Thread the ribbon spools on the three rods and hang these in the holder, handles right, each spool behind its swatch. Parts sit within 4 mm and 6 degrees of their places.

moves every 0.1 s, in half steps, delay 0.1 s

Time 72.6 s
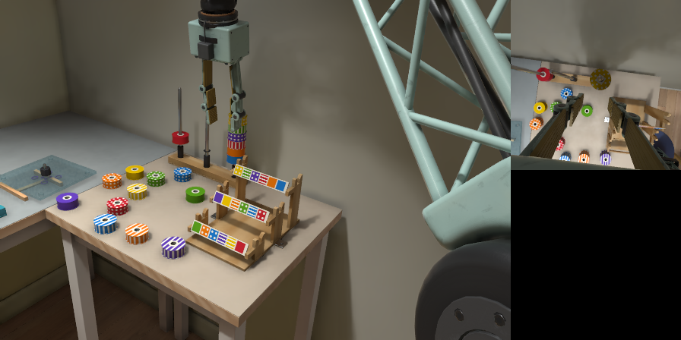C526 R484594510507599512583501445062e510442410

R412546456492500503500
R411548458
R411548458494500504500
R409548457495500507500
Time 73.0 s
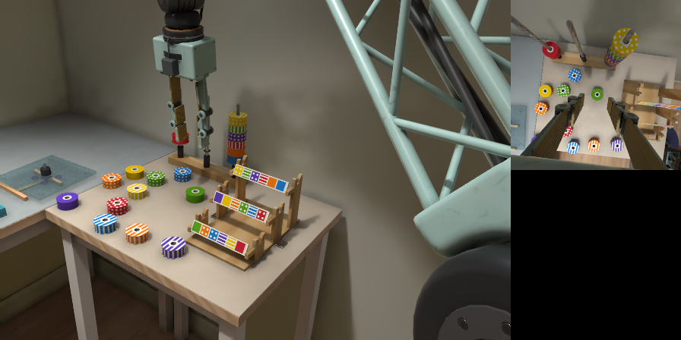C526 R465603499506599508583499445061e498446408

R410548460495500507500
R413548459494498504500
R411546458496500505500
R411548458496500505500
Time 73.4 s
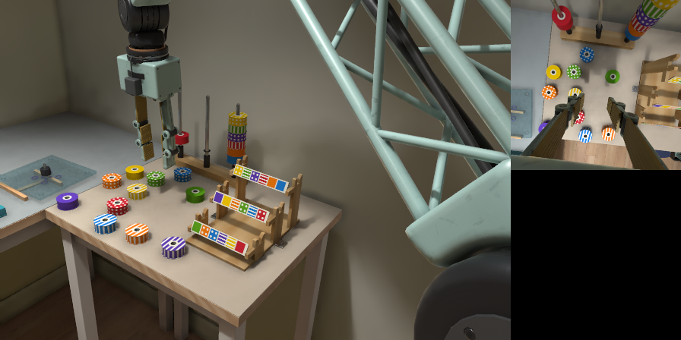C526 R445614490504600505583499445061e486453408

R415550460495500507500
R429560467495500507500
R451564476
R475554488498500506500
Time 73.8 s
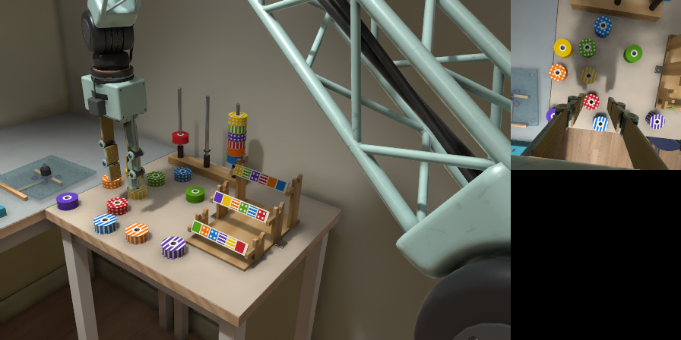C526 R427625482502600501583499444061e474462407

R491536496498500506500
R500516500
hold
hold
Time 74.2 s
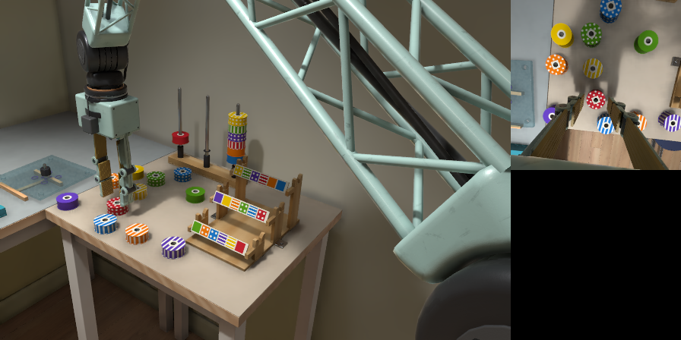C526 R424634480501600500583500445061e471468410

hold
R500506500
R502514501
R501522503
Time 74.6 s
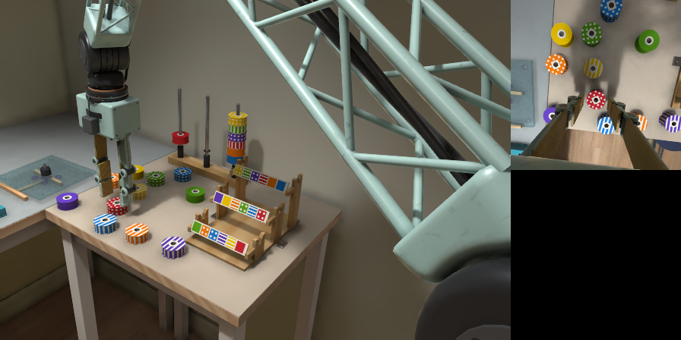C526 R424634480500600500583500445061e471468410

R500526500
R500524500
R500518500
R500508500
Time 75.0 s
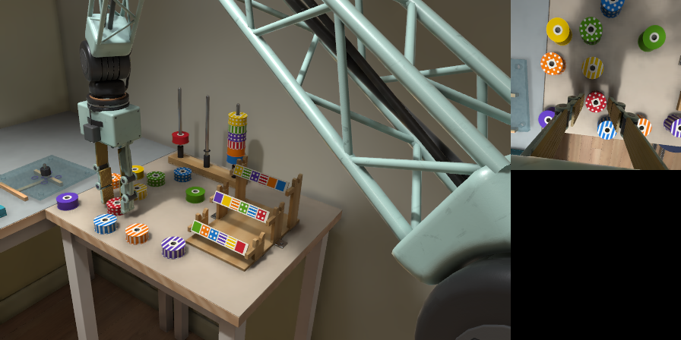C526 R424639480500600500583500445061e470471411

hold
R500500500500500500487
hold
hold
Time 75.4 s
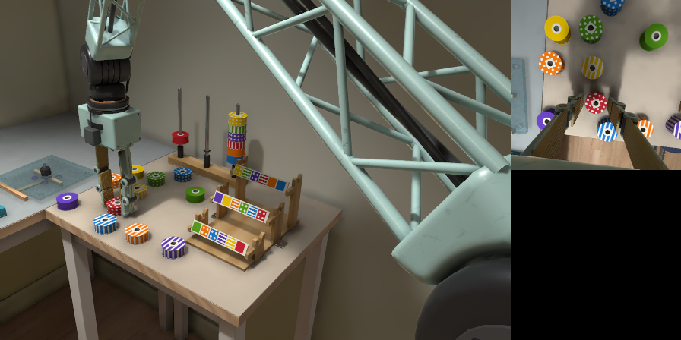C526 R424640480500600500583500445059e470472412

hold
R500500500500500500497
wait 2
R500486500
R500470500
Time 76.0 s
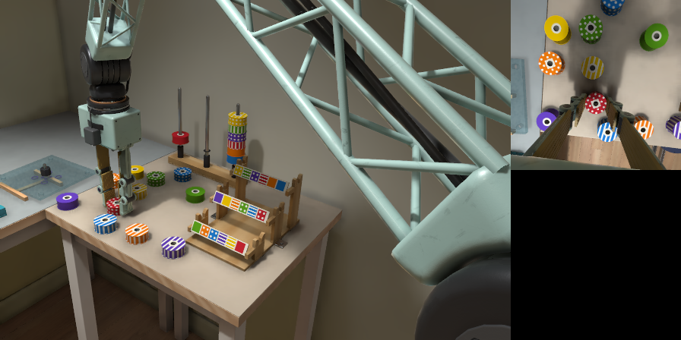C526 R424641480500600500583500445049e470472412

R500442500
R504424501
R512406513
R522404526
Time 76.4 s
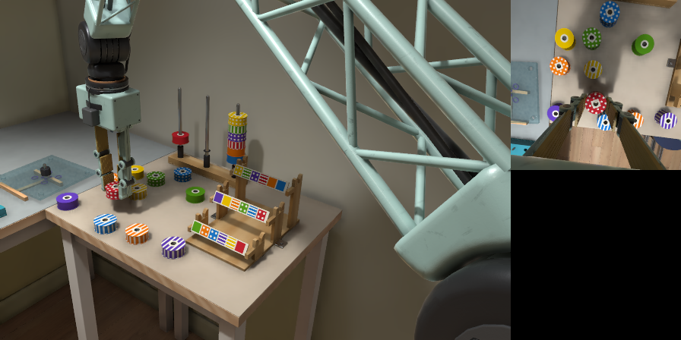C526 R425627481500600500583501445049e473464408

R536414545
R551426557
R557436563
R559440569
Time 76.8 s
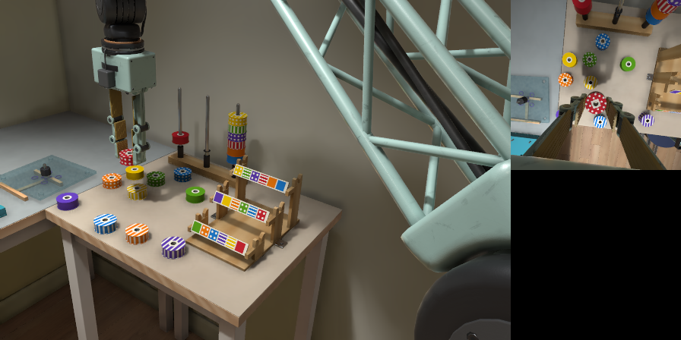C526 R433608491500600500583500445049e481455407

R559440569
R559442569
R561440569
R561442569
